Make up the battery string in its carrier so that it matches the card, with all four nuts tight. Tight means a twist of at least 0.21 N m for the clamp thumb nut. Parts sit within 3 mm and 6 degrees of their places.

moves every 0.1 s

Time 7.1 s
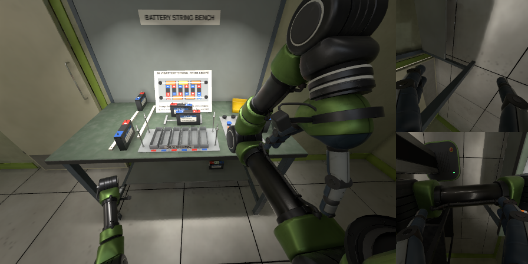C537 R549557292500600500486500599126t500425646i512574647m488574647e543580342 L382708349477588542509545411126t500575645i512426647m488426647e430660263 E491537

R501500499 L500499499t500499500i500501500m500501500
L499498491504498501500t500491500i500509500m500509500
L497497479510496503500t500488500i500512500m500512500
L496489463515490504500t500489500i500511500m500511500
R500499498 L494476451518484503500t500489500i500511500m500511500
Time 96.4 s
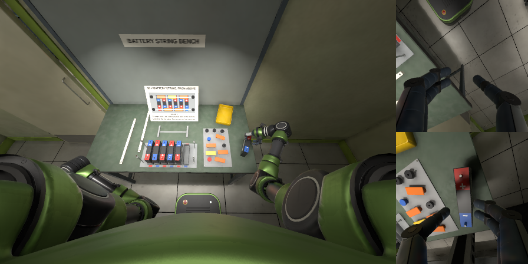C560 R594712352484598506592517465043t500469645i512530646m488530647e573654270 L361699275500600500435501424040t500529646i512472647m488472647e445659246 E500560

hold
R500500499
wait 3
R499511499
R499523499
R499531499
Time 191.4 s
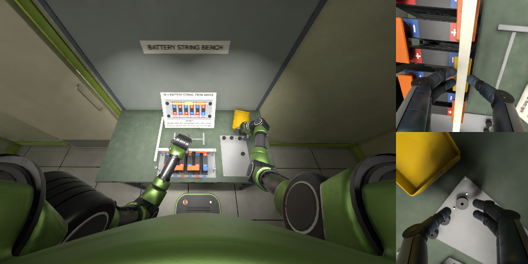C560 R587731372500600499569500428040t500471645i512528647m488528647e570650281 L481713337499600494502506600021t500519645i512481647m488481647e445659244 E500560

hold
L499498499
L499488499
L497478500500499500500t500502500i500498500m500498500
L490475507500493500500
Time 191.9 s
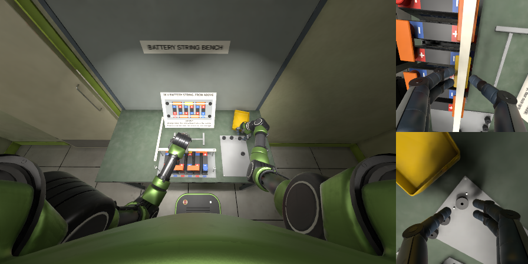C560 R587731372500600499569500428040t500471645i512528647m488528647e570650281 L481708337499600494501506600027t500523645i512478647m488478647e445659244 E500560

L479479516500484500500m500499500
L461489529501471500500
L445499538501460500500
L435512542502453501500
L430521541502450502500
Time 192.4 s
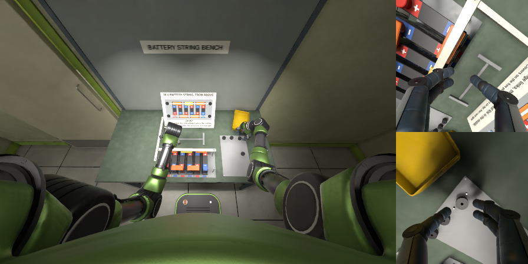C560 R587731372500600500569500428040t500471645i512528647m488528647e569650281 L460707352502600496451505587029t500524645i512477647m488478647e447659253 E500560

L429527540502449502500
L429530538502448503500
L429531537502447503500
L432532535501448503500
L444534529501456503500
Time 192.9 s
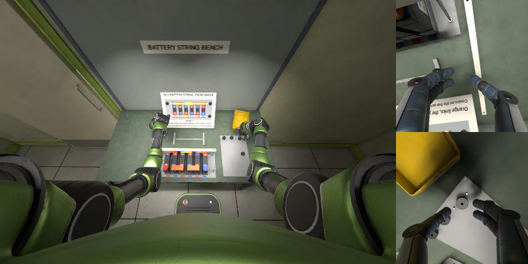C560 R587731371500600500569500428040t500471645i512528647m488528647e570651281 L432719368502600499405503532029t500524645i512477647m488478647e446654277 E500560

L460536521501468503500
L478532510501482503500
L490525503501492502500
R500499498 L497515499
L500508498500499500500
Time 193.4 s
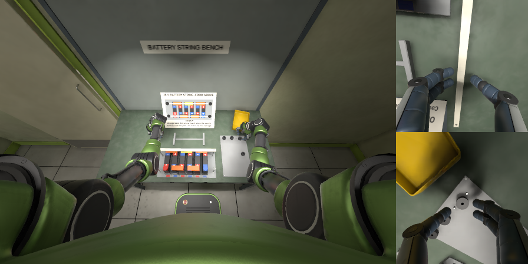C560 R587731371500600500569500428040t500471645i512528647m488528647e570651280 L422733373500600500400500503029t500524645i512477647m488478647e443647291 E500560

L500504498
hold
L500500500
hold
hold
hold
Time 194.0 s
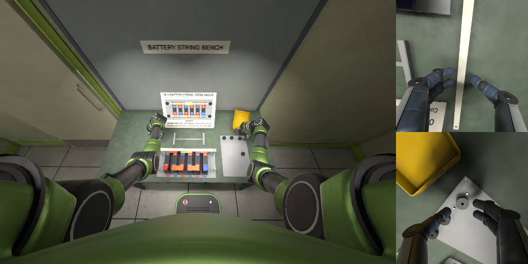C560 R587731371500600499569500428040t500471645i512528647m488528647e570651281 L422734373500600500400500502029t500524645i512477647m488478647e443646292 E500560

hold
L500499498
hold
L500499498
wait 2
L500508499
L500517499501500500500
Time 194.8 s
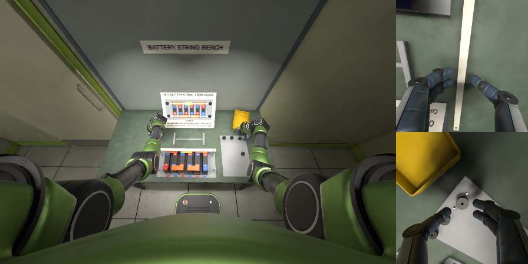C560 R587731371500600500569500428040t500471645i512528647m488528647e570651281 L422735373500600500400500502029t500524645i512477647m488478647e443646293 E500560

L500522499
L500521498
L500513498
hold
hold
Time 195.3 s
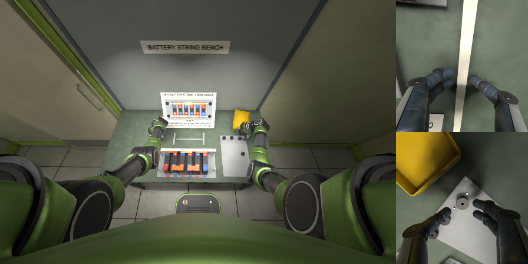C560 R587731371500600499569500428040t500471645i512528647m488528647e570651281 L422742373500600500400500502029t500524645i512477647m488478647e443643297 E500560

Lt500497500i500505500m500504500
Lt500496500m500505500
Li500505500m500505500
Lt500496501i500505500m500505500
Lt500496501i500505500m500505500
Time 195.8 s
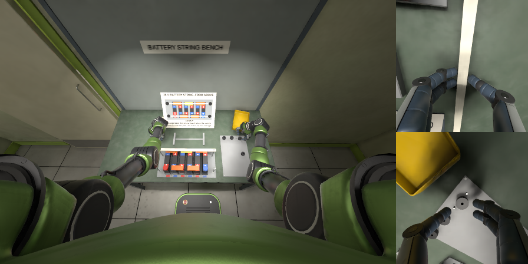C560 R587731371500600499569500428040t500471645i512528647m488528647e570651281 L422742373500600500400500502018t500519646i512484647m488484647e443643297 E500560

Lt500495500i500505500m500505500
Lt500494500i500503500m500502500
Lt500490496i500507497m500507497
Lt500481490i500515493m500515493
Lt500474486i500521490m500521490
Lt500476487
